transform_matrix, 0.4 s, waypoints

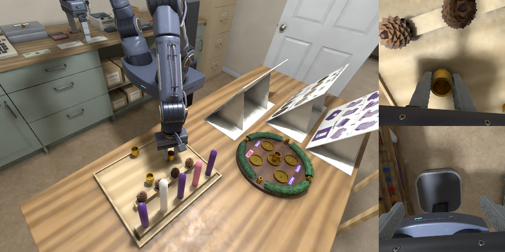R 373 -58 336, 0 0 -100, 0 -100 0, 110. L 357 480 41, 0 0 -100, 90 -44 0, 28. Base. Camera 667 812 643, -55 -46 -69, -70 71 9
right matrix: 1.000 0.000 -0.002 0.373 0.000 -1.000 -0.001 -0.058 -0.002 0.001 -1.000 0.336; gripper: 0.110
left matrix: 0.436 0.900 -0.002 0.357 0.900 -0.436 -0.004 0.480 -0.004 0.000 -1.000 0.041; gripper: 0.028
base: 0.000 0.000 0.000

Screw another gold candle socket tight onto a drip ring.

right matrix: 1.000 0.000 -0.001 0.373 0.000 -1.000 0.000 -0.058 -0.001 0.000 -1.000 0.336
left matrix: 0.049 0.999 0.000 0.357 0.999 -0.049 -0.003 0.480 -0.003 0.000 -1.000 0.180; gripper: 0.000
